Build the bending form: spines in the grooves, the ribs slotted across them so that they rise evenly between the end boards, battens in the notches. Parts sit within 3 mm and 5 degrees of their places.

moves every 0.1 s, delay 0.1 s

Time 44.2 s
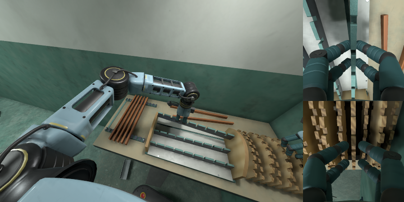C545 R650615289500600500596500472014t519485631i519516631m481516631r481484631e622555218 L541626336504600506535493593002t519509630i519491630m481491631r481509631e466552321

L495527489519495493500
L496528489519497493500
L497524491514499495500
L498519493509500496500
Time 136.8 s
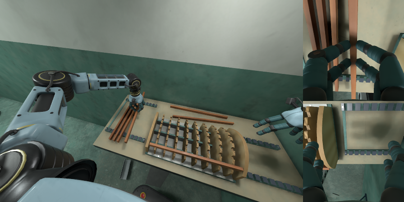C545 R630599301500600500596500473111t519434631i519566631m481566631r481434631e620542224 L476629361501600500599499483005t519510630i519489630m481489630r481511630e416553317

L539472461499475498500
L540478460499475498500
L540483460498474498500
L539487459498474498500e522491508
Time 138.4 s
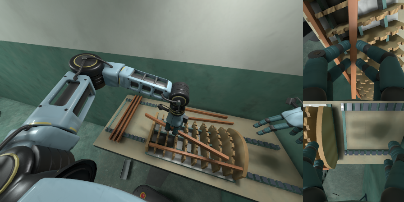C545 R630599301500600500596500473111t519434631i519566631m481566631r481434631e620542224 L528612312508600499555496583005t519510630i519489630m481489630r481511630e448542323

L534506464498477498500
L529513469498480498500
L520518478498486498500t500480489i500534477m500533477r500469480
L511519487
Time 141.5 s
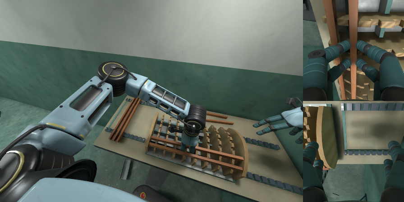C545 R630599301500600500596500473111t519434631i519566631m481566631r481434631e620542225 L542626299511599498528499596005t519510630i519489630m481489630r481511630e466548321

hold
Lt500485493i500527484m500526484r500476486
Lt500495498i500510496m500510496r500491496
Lt500501500i500499500m500499500r500501500
Lt500503500i500497500m500497500r500503500
Lt500503500i500496500m500496500r500503500
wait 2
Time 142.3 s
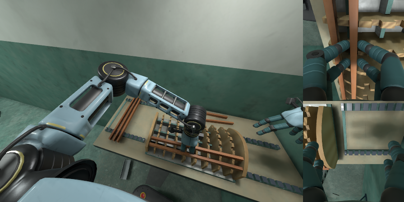C545 R630599301500600500596500473111t519434631i519566631m481566631r481434631e620542225 L542626299511599498528499596012t519514630i519486630m481487630r481514631e466548321

Lt500502500i500498500m500498500r500502500
L498498499
L499493500t500502500m500498500
L498487501500501500500i500499501m500498501
L492479506501504500500
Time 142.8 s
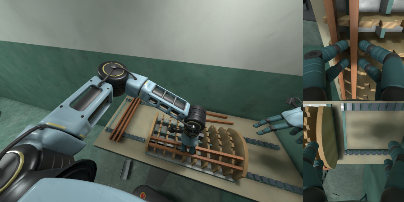C545 R630599301500600500596500473111t519434631i519566631m481566631r481434631e620542224 L542626299511599498528499596017t519517631i519483630m481484630r481517631e466547321

L484475513501509500500r500501500
L473480523501515500500
L464490530501520500500t500501500i500501499m500501499r500500501
L459498535502523500500t500497500i500507498m500507498r500495499
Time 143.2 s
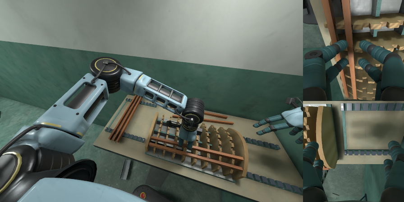C545 R630599301500600500596500473111t519434631i519566631m481566631r481434631e620542225 L536619304511599498539498592018t519517631i519483631m481482631r481517631e457544323

L457503538502524501500t500499501i500501500m500502500r500498501
L457505538502525501500t500497499i500506498m500506498r500495498
L456506538502525501500t500500501i500498501m500498501r500501500
L456506538502525501500
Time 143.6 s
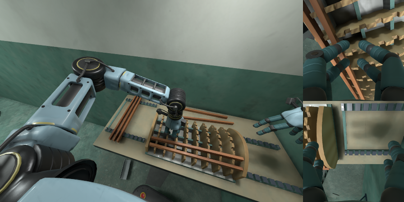C545 R630599301500600500596500473111t519434631i519566631m481566631r481434631e620542224 L523620316510599497562497578012t519515631i519487630m481487630r481514630e442546323

L456506538502525501500t500501501
L456505538502525501500e465503494
L456505538503525501500e468503493
L456505538503525501500e470501492
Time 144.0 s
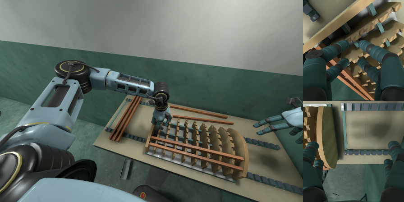C545 R630599301500600500596500473111t519434631i519566631m481566631r481434631e620542224 L509622328508600496581496558015t519516632i519485631m481484631r481515631e430547322

L457506538503525501500
L457505538502525501500
L457506537502525502500
L456505538502525502500
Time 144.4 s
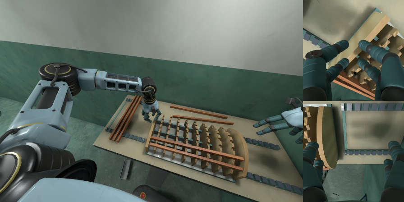C545 R630599301500600500596500473111t519434631i519566631m481566631r481434631e620542224 L497623339507600496593495536015t519516631i519485631m481484631r481515631e422548319

L456506538503525502500
L457506538503525502500
L457508537503525502500
L457513537503525502500
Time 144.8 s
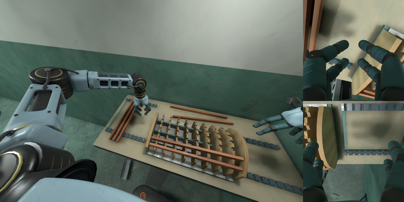C545 R630599301500600500596500473111t519434631i519566631m481566631r481434631e620542224 L483625352504600497600496509015t519516631i519485631m481484631r481515631e416550317

L458518537503524502500
L463527532502521502500
L470532526502517502500
L480532516502511501500
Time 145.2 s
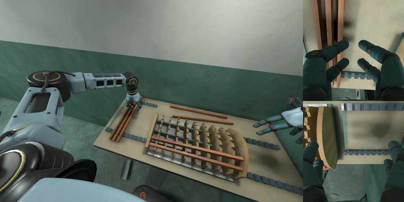C545 R630599301500600500596500473111t519434631i519566631m481566631r481434631e620542224 L469631364502600499598498482015t519516631i519485631m481484631r481515631e414553316

L490526508502506501500
L496516502501503500500
hold
hold
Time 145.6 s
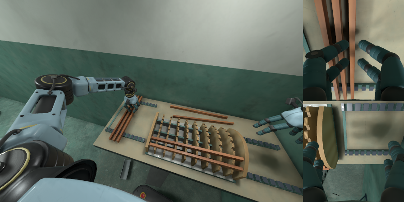C545 R630599301500600500596500473111t519434631i519566631m481566631r481434631e620542224 L464640368500600500596500472015t519516631i519485631m481484631r481515631e415557316

hold
hold
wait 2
L501500499e505497503
hold
